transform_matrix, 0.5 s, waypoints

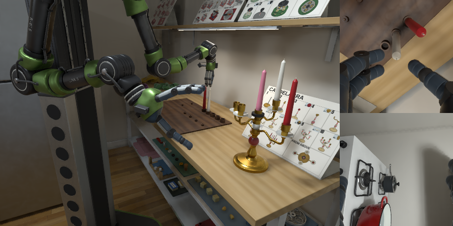R 437 -284 343, 97 -18 -14, 14 -2 99, 126, tips 0 -75 146, 12 74 147, -12 74 147. L 412 629 221, 1 1 -100, 21 98 1, 30, tips 0 24 146, 12 -23 147, -12 -23 147. Base. Camera 504 -754 535, -23 90 -36, 97 25 0
right matrix: 0.181 0.137 0.974 0.437 0.983 -0.021 -0.180 -0.284 -0.004 0.990 -0.138 0.343; gripper: 0.126; thumb: 0.000 -0.075 0.146; index: 0.012 0.074 0.147; middle: -0.012 0.074 0.147
left matrix: -0.977 0.211 0.006 0.412 0.211 0.977 0.005 0.629 -0.004 0.006 -1.000 0.221; gripper: 0.030; thumb: 0.000 0.024 0.146; index: 0.012 -0.023 0.147; middle: -0.012 -0.023 0.147
base: 0.000 0.000 0.000

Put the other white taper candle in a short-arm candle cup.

right matrix: 0.182 0.136 0.974 0.437 0.983 -0.022 -0.180 -0.284 -0.003 0.990 -0.138 0.343
left matrix: -0.977 0.211 0.006 0.413 0.211 0.977 0.005 0.631 -0.004 0.006 -1.000 0.184
